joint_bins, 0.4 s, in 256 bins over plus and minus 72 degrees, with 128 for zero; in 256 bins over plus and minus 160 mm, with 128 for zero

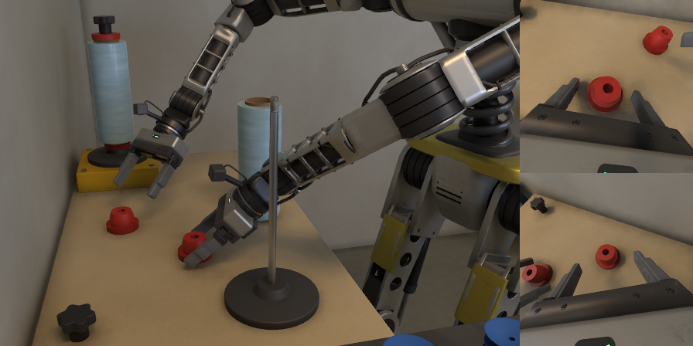R joints 80 59 -126 80 -124 -4 -145, 548 -356 78, 68 30 -67, 40 -91 0, 94. L joints 63 -13 -122 56 -163 40 -84, 499 -165 20, 65 -36 -67, -48 -87 0, 94. Torso joints 450. Base. Camera 787 581 470, -46 -81 -36, -87 49 0

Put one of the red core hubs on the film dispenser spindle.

128 128 128 128 128 128 128 218 127 128 128 126 128 127 128 125 128 128 128 128
